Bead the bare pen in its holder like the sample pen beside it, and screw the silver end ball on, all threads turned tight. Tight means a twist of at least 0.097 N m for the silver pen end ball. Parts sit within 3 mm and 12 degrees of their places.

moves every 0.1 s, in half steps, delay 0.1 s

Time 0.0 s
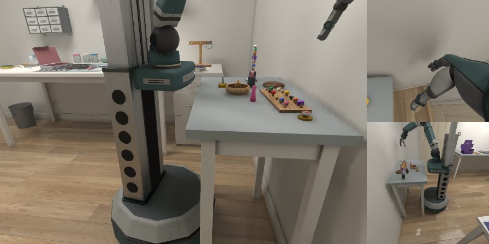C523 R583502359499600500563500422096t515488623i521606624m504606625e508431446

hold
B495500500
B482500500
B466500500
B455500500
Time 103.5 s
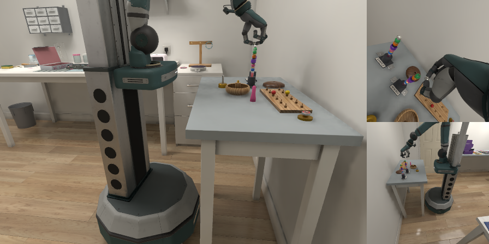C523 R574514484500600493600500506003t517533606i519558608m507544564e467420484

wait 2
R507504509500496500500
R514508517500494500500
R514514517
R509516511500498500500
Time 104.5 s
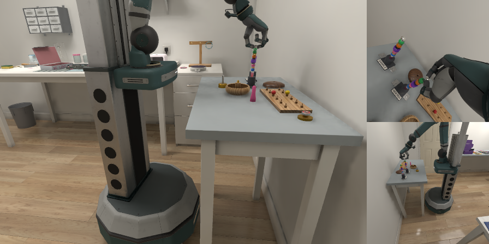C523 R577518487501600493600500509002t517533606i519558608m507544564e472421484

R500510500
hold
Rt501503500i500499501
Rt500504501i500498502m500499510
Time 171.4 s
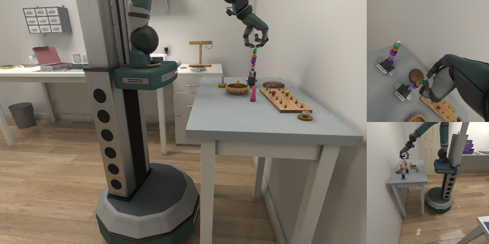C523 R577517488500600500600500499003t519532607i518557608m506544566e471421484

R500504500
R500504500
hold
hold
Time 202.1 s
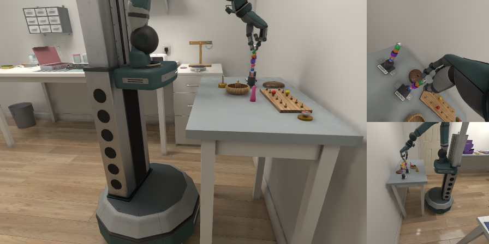C523 R576515488500600500600500500000t503536624i527558626m507544574e469421484

Rt507507500i496492499
Rt506504500i496495499
Rt506503500i497496499
Rt506503499i497496498
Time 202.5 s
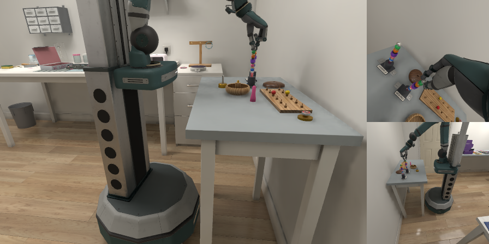C523 R576515488500600500600500500000t505539625i524555627m507544574e469421484

Rt507503499i497497498
Rt507503499i496497498
Rt508503499i496496498
Rt508504498i496496498
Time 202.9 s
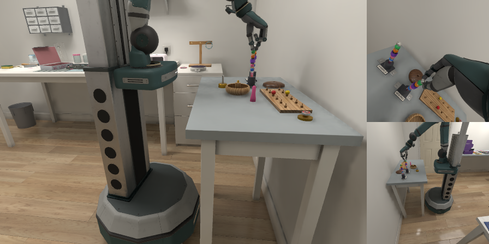C523 R576515488500600500600500500000t509538625i520556626m507544574e469421484

Rt507504499
Rt507504499
Rt504496501i499504501
Rt503493501i499507501
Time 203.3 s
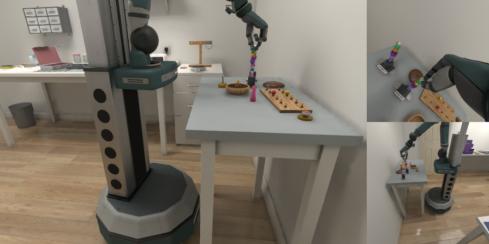C523 R576515488500600500600500500000t513538624i516556625m507544574e470421484

Rt503492501i499507501
Rt498496500i503504500
Rt492500500i507500500
Rt488504500i511496500
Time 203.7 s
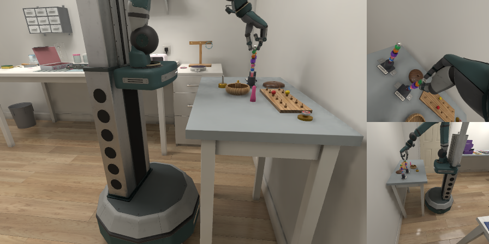C523 R576515488500600500600500500007t514531625i517563626m507544574e469421484

Rt489506500i509494500
Rt495507499i504494499
Rt502508499i498493499
Rt507508499i496493499
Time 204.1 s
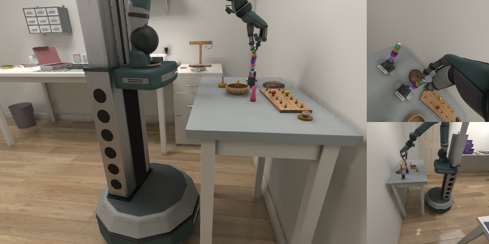C523 R576515488500600500600500500000t502537625i527557626m507544574e469421484

Rt507504500i496495499
hold
Rt506503499
Rt507503499i497497498
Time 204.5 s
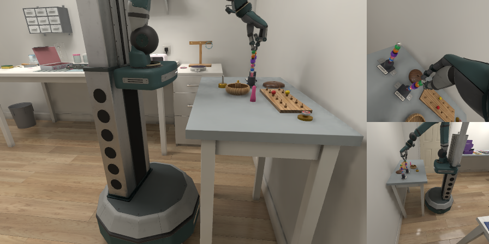C523 R576515488500600500600500500000t506539625i523555626m507544574e469421484

Rt507503499i496497499
Rt508503499i496496499
Rt508504498i496496498
Rt507504498i496495498
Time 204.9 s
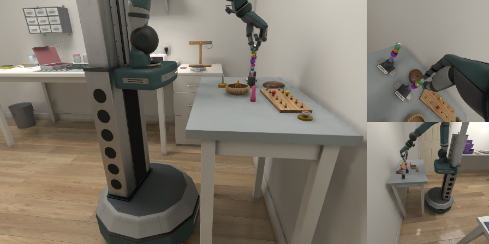C523 R576515488500600500600500500000t510537625i519557627m507544574e469421484

R500500500t507505498i498495498
Rt504498500i499502500
Rt503495501i499505501
Rt502493501i499507501
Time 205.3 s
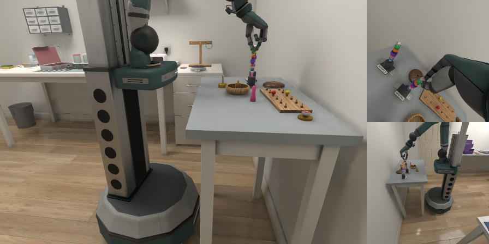C523 R576516488500600500600500500000t514536624i516557626m507544574e470421484

Rt500495500i501505500
Rt494498500i506502500
Rt489502500i510498500
Rt488506500i510495500
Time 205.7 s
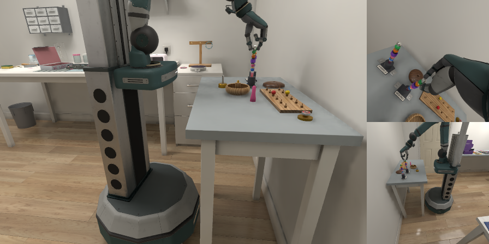C523 R576515488500600500600500500008t512531625i519563627m507544574e470421484

Rt493507500i506494499
Rt500507500i501493499
Rt505508500i497492499
Rt507507499i496492498
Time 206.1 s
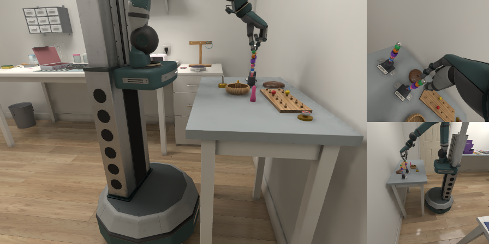C523 R576515488500600500600500500000t504538625i526556626m507544574e470421484

Rt506504500i496496499
Rt506503499
Ri497497498
Rt507503499i496497498
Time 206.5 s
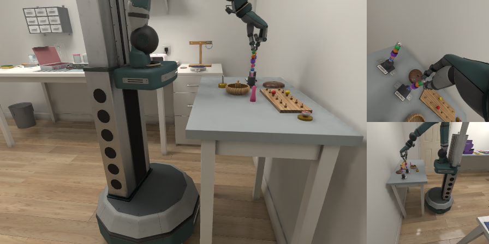C523 R576515488500600500600500500000t506538625i523555627m507544574e470421484

Rt508503499
Rt509504499i496496499
Rt508505498i496495498
Rt507505498
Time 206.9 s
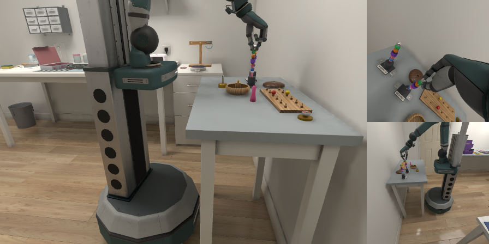C523 R576516488500600500600500500000t511536625i518558626m507544574e470421484

Ri499495498
Rt502497500i499503500
Rt502494501i499507501
Rt501494500
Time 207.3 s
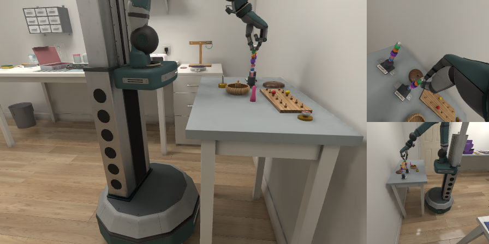C523 R576516488500600500600500500001t514535624i516558626m507544574e470421484

Rt497497500i504503500
Rt491501500i508499500
Rt488504500i511496500
Rt491506500i508494500
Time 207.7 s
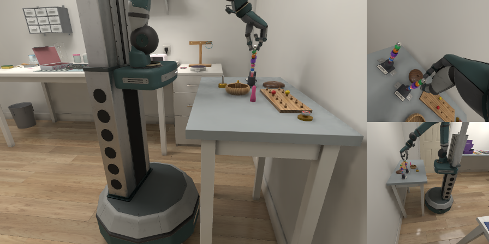C523 R576515488500600500600500500006t509532625i521562626m507544574e470421484

Rt497507500i503494500
Rt503508500i498493499
Rt506508499i496492498
Rt506504500i496495499
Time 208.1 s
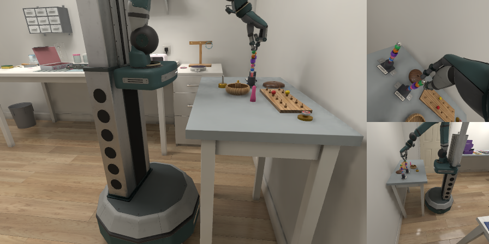C523 R576515488500600500600500500000t504539625i525555626m507544574e470421484

Rt506503500
Rt506503499
Rt507503499i497496498
Rt507503499i496496498
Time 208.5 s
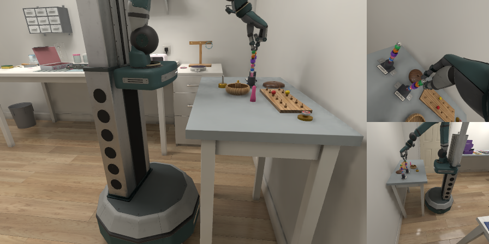C523 R576515488500600500600500500000t506538625i523556627m507544574e470421484

Rt508503499i496496498
Rt508504498i496496498
Rt508505498i497495498
hold
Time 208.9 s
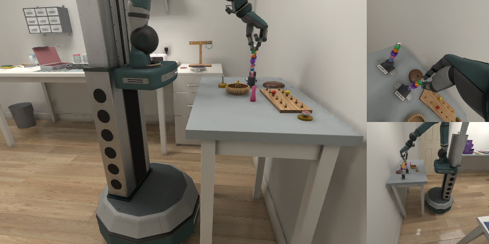C523 R576516488500600500600500500000t511537625i518557626m507544574e470421484

Rt504498500i499503500
Rt503494500i499506500
Rt502493500i499507500
Rt498496500i501504500
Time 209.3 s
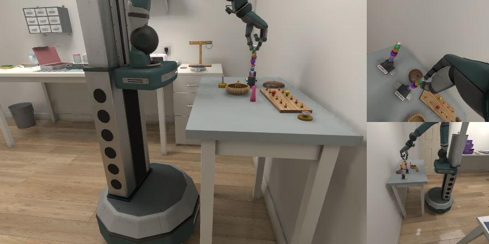C523 R576515488500600500600500500004t515533624i516560626m507544574e470421484

Rt493499500i507501500
Rt489503500i511497500
Rt489506500i510494500
Rt494507500i505494500
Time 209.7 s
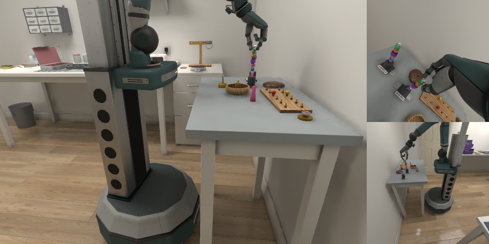C523 R576515488500600500600500500005t507532624i524561626m507544574e470421484

Rt500508500i499493500
Rt506508500i496492499
Rt507507499i496493498
Rt506503500i497496499
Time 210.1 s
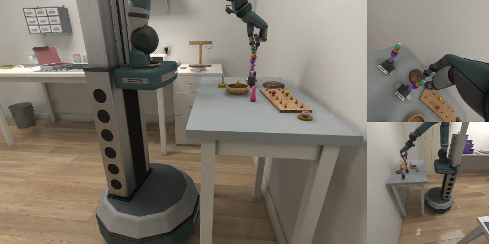C523 R576515488500600500600500500000t505540625i525554626m507544574e470421484

hold
Rt506502500i497497499
Rt507503499i497496498
Rt507503499i496496498
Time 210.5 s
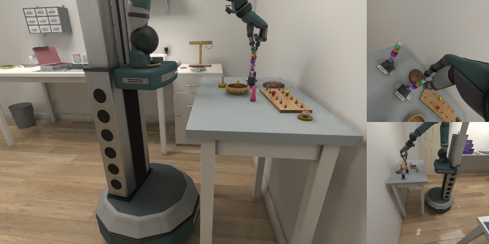C523 R576515488500600500600500500000t506538625i523556627m507544574e470421484

Rt508504499
Ri497496498
Rt506504498i497496498
Rt506504498
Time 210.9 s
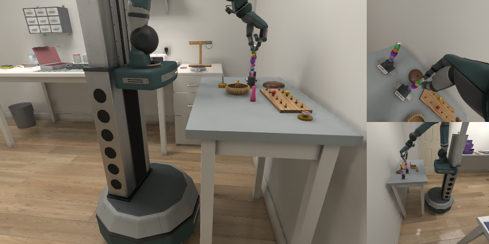C523 R576515488500600500600500500000t511537625i519557626m507544574e470421484

Rt502496500i500504500
Rt501493500i501507500
Rt499494501i502506501
Rt495498500i504502500
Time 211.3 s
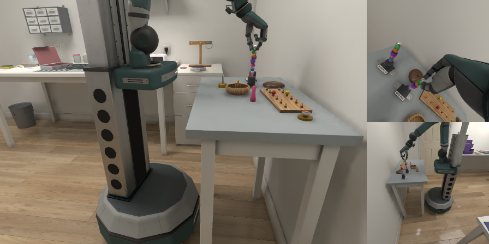C523 R576515488500600500600500500005t513533624i518561626m507544574e470421484

Rt492502500i508498500
Rt491505500i509495500
Rt494506500i505494500
Rt499506500i500494500
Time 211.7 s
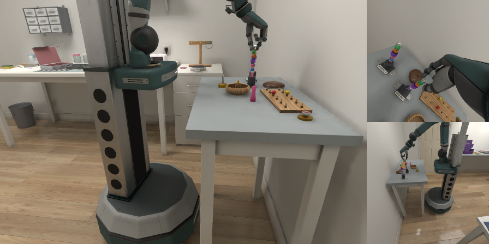C523 R576515488500600500600500500003t504534625i527560626m507544574e470421484

Rt505507500i497493499
Rt507507499i496492498
Rt507504500i497495499
Ri497496499
hold
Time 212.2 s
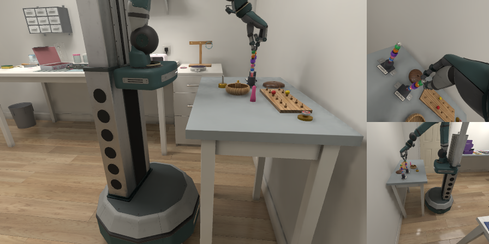C523 R576515488500600500600500500000t506539625i525555626m507544574e470421484

Ri498496498
hold
Ri498496498
Rt505503499
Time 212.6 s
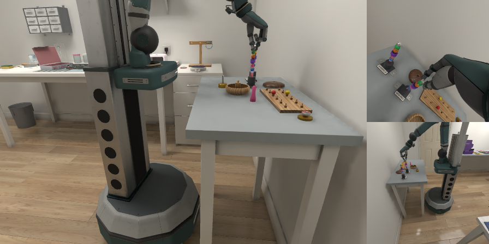C523 R576515488500600500600500500000t507539625i523556626m507544574e470421484

hold
Ri499496499
Rt500499500i501501500
Rt498496500i503503500
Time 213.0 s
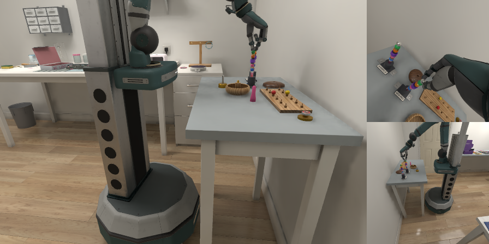C523 R576515488500600500600500500000t508538625i522556626m507544574e470421484

Rt497496500i503504500
Rt497497500i503502500
Rt497500500i503500500
Rt497502500i503498500
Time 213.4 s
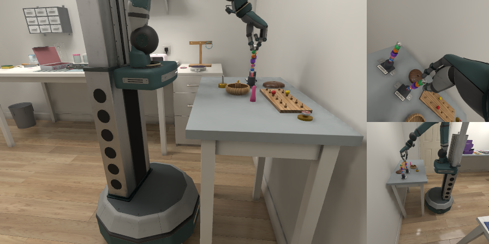C523 R576515488500600500600500500003t504534625i525560626m507544574e470421484

hold
Rt500504500i499496500
Rt504506500i497494499
Rt506507499i495492498
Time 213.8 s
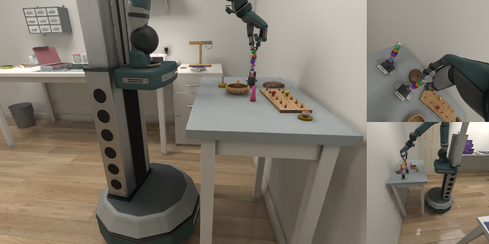C523 R576515488500600500600500500000t503537625i527557627m507544574e470421484

Rt507505500i496495499
hold
hold
hold
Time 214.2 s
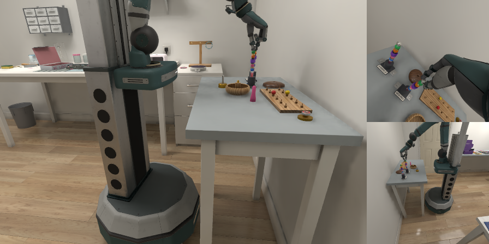C523 R576515488500600500600500500000t506539625i523555627m507544574e470421484

hold
Rt504503499i499496498
hold
hold
hold
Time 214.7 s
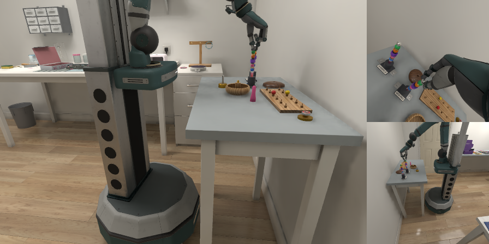C523 R576515488500600500600500500000t507539625i523556626m507544574e470421484

Rt503505499i499494498
Rt500502500i500497499
Rt497498500i503501500
Rt496497500i504502500
Rt498495500i501504500
Rt503494500i496505500
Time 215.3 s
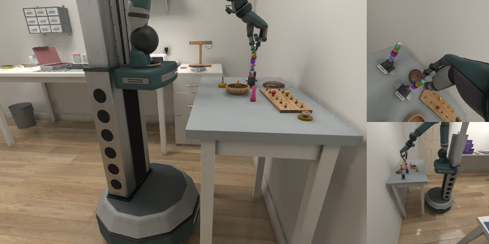C523 R576515488500600500600500500000t504537625i527557626m507544574e470421484

Rt509494500i492506500
Rt510495500i491504500
Rt499501500i501500500
Rt502499500i497501499
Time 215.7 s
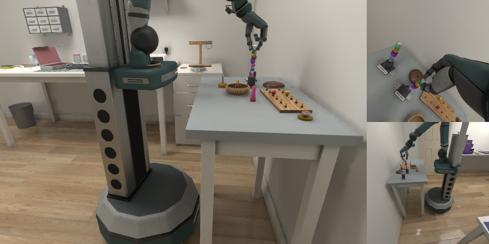C523 R576515488500600500600500500007t512531625i518563626m507544574e470421484

Rt503499499m499499501
Ri495501499
Rt503503500i498498500
Rt501505500i499496500
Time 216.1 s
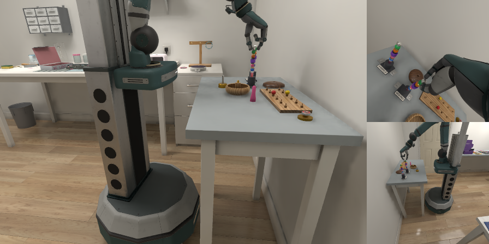C523 R576515488500600500600500500007t514531624i516563625m506543575e470421484

Ri500496500
Rt500505500i500495500
Rt501502499i501497499m500500499
Rt501504498i501495498m500500497
hold
